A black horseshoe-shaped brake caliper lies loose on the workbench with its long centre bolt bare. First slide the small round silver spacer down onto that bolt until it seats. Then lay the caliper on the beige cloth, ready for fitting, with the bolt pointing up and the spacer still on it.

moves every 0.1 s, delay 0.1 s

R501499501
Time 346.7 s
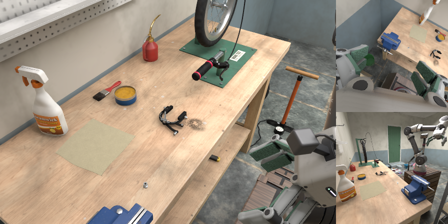C542 R535595312439577519534503594112

hold
R500498500
R497498499499500501500
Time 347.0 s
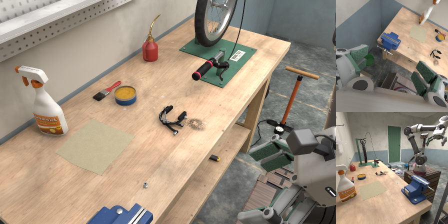C542 R535595312439577519534503594112

R493498499499500503500
R490497499499500503500
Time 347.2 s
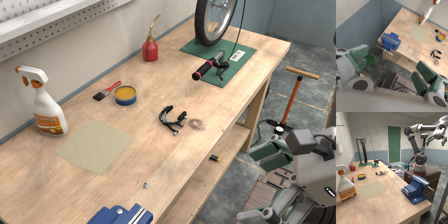C542 R534595312439577519534504594112

R487496499499500504500
R484496499499501505500
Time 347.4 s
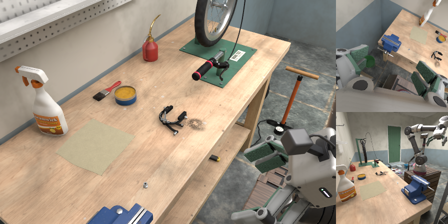C542 R532595312437575518533505594112

R481496499499500506500
R478496499500500506500
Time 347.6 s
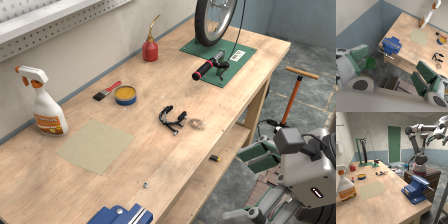C542 R527594311434573518534507594112

R476495501500499507500
R473495502501499507500
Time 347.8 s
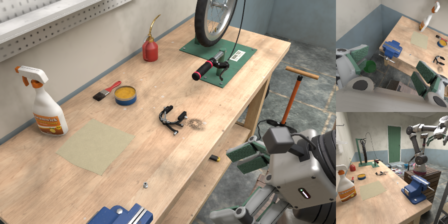C542 R523593311432571518534508594112

R470494504501499507500
R468495506502498508500
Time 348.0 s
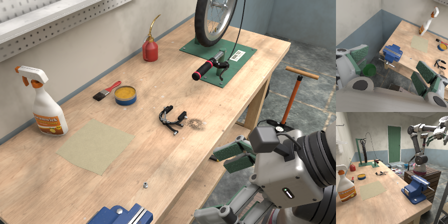C542 R517593311429568518533509594112

R467495508502497508500
R466496510503497508500
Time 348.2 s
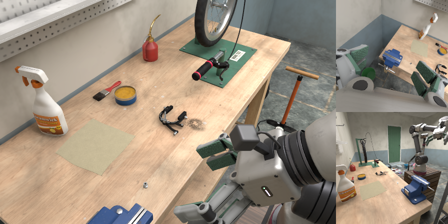C542 R510592312425564518531509594112

R466498513505497507500
R466500516506496506500
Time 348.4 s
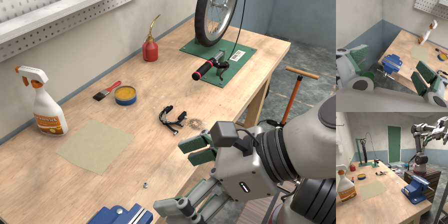C542 R503591314422560518529509595112

R467502518506495505500
R468504521506495504500
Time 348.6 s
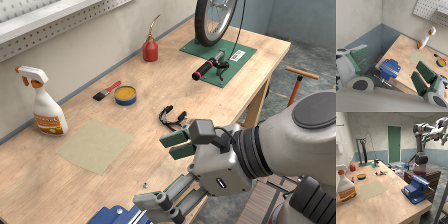C542 R495591317419556519526506596112

R470506523506495503500
R472510526507494502500
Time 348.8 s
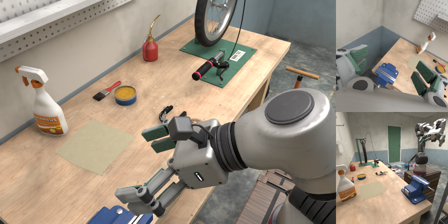C542 R487593323417553518522501598112

R475513528507494500500
R478517530506494499500
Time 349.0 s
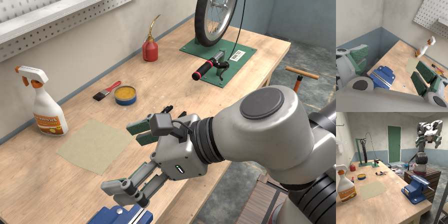C542 R482594326416552517519497598112

R482519532506494498500
R487522533505493496500
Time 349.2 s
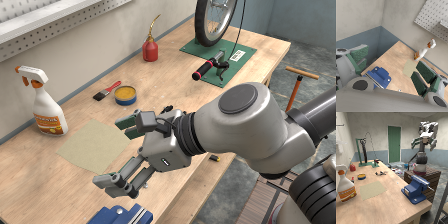C542 R476599334416552516513491599112

R491524533504493495500
R495526533503494494500
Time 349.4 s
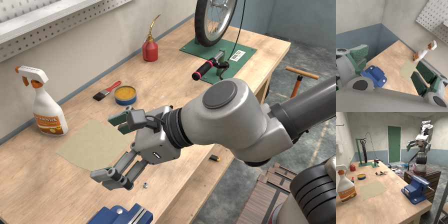C542 R473603339417554514509488599112

R498528533503493493500
R499531531502492492500
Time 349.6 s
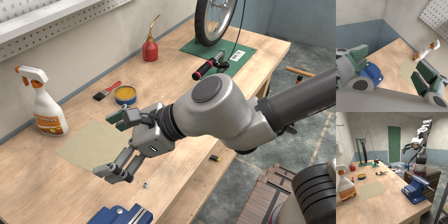C542 R471611348420558511502485599112

R500537529502491490500
R500542527502489489500
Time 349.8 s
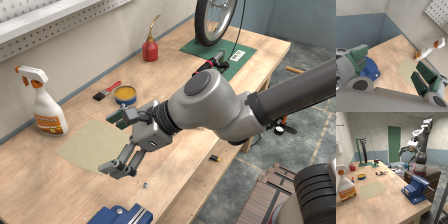C542 R471618354423563506494483598112

R502545526501488488500
R505544524500488489500
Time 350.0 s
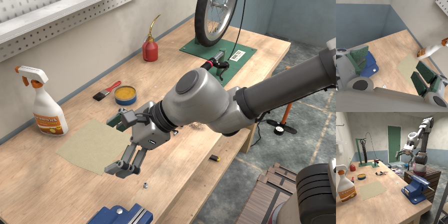C542 R471625358427568503487482598112

R509541523498489490500
R512537520497490491500
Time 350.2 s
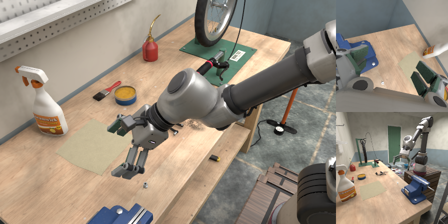C542 R471635363433574496477484596112

R513532517496491492500
R514528514496492493500
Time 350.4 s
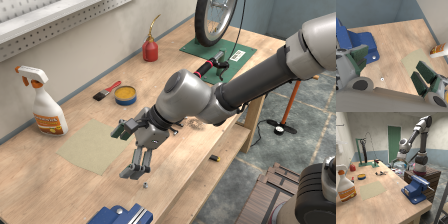C542 R474645368440579488467489594112

R514523512496493494500
R513518510496494495500
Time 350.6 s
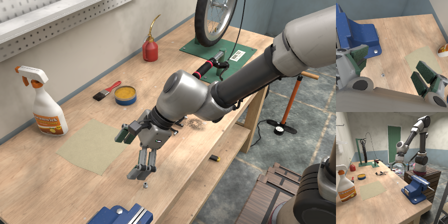C542 R476650371444581483462492592112

R512514507497495497500
R509510505498497498500
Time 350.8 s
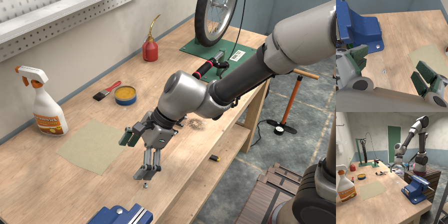C542 R479654373447582478457497590112

R507506503498498498500
hold
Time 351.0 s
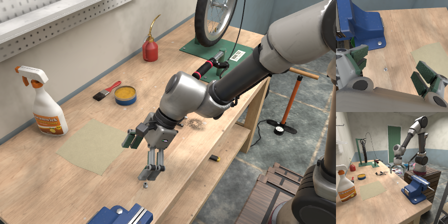C542 R480657374449583476455499589112

R502499501
hold
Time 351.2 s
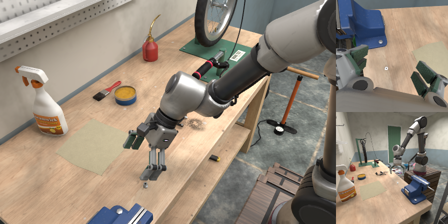C542 R481658374450583474454500589112

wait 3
R502497500
hold
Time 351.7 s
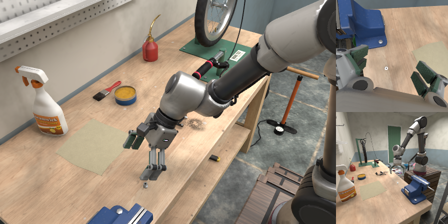C542 R481658374451583474454500589112

hold
R502498501
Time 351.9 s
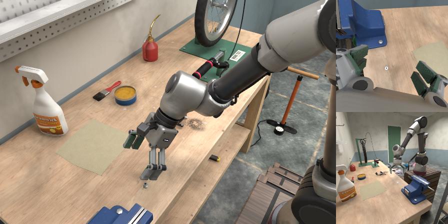C542 R481657374451583474454500589112

hold
hold
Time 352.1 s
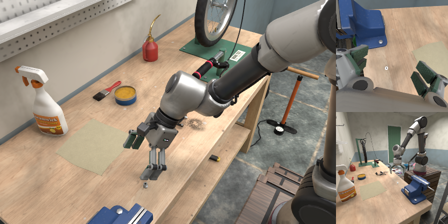C542 R481657374451583474454500589112

hold
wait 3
R502505500500500500483
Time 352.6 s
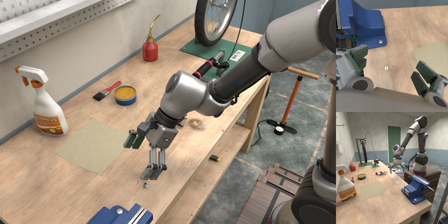C542 R481657374451583474454500589112

R502512500500500500460
R503520500500500500460
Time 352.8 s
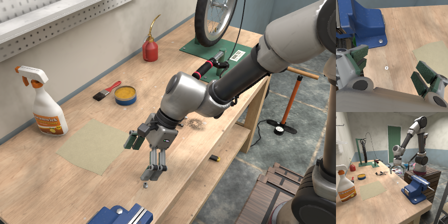C542 R482659374451583474454500589112

R503525500500500500460
R504530499500500500460
